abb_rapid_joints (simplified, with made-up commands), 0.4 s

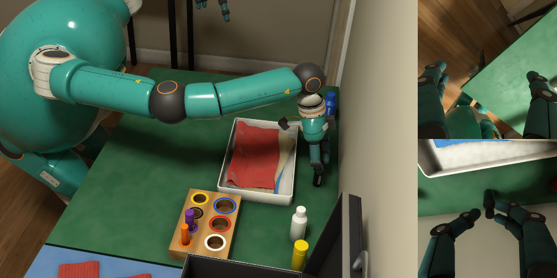R joints 119 47 -65 44 78 -86 -62, 754 -235 74, 24 -2 -97, 8 100 0, 22, tips 0 -20 145, 12 20 146, -12 18 147. L joints 143 106 -77 127 -62 102 11, 381 306 203, 8 0 -100, 71 -71 6, 126, tips 0 75 145, 12 -74 146, -12 -74 146. Torso joints 300. Base. Camera 677 -1164 847, -16 77 -62, 98 21 0
T_ROB_R: MoveAbsJ [118.5,47.0,-64.9,44.2,78.0,-86.1,-62.0], v10, fine, tool0;
T_ROB_R: g_MoveTo 21.6;
T_ROB_R: Set_thumb [0.0,-19.5,145.4];
T_ROB_R: Set_index [11.5,20.1,146.4];
T_ROB_R: Set_middle [-11.5,18.3,146.5];
T_ROB_L: MoveAbsJ [143.5,106.0,-77.2,127.3,-62.1,101.8,10.6], v10, fine, tool0;
T_ROB_L: g_MoveTo 126.1;
T_ROB_L: Set_thumb [0.0,74.8,145.2];
T_ROB_L: Set_index [11.5,-73.7,146.5];
T_ROB_L: Set_middle [-11.5,-73.7,146.4];
Set_torso [299.5];
Set_base [0.0,0.0,0.0];

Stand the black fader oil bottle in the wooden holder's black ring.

T_ROB_R: g_MoveTo 8.2;
T_ROB_R: Set_thumb [0.0,-11.7,145.4];
T_ROB_R: Set_index [11.5,13.9,146.3];
T_ROB_R: Set_middle [-11.5,10.7,146.6];
T_ROB_L: Set_thumb [0.0,75.4,146.0];
T_ROB_L: Set_index [11.5,-74.0,146.4];
T_ROB_L: Set_middle [-11.5,-74.1,146.4];
